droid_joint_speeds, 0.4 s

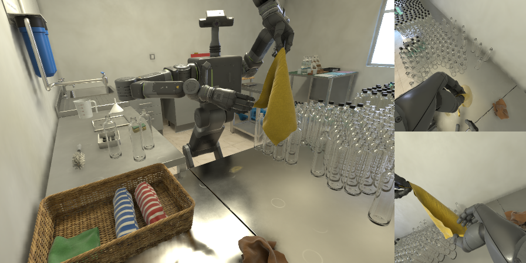R joints 79 71 -82 123 53 -15 111, 470 -130 402, 14 94 -30, 99 -13 5, 27, tips 16 29 123, 21 70 125, 4 71 125, -13 72 121, -27 74 109. L joints 136 -2 -107 57 111 -97 146, 520 -37 572, 37 -43 -82, -16 -90 40, 0, tips 15 -49 121, 22 -56 126, 4 -53 124, -12 -49 122, -27 -51 109. Torso joints 362. Base. Camera 1111 -640 604, -84 38 -38, 43 90 -4

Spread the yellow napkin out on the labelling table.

[-0.21, -0.24, 0.16, 0.00, -0.50, -0.19, 0.40, 0.65, -0.001, -0.017, 0.004, 0.000, 0.002, 0.001, 0.000, 0.000, 0.000, 0.000, 0.000, 0.000, 0.000, 0.000, 0.000, -0.04, 0.01, 0.07, 0.01, -0.07, -0.03, 0.02, 0.99, 0.000, 0.000, 0.000, 0.000, 0.000, 0.000, 0.000, 0.000, 0.000, 0.000, 0.000, 0.000, 0.000, 0.000, 0.000, 0.002, 0.000, 0.000, 0.000]
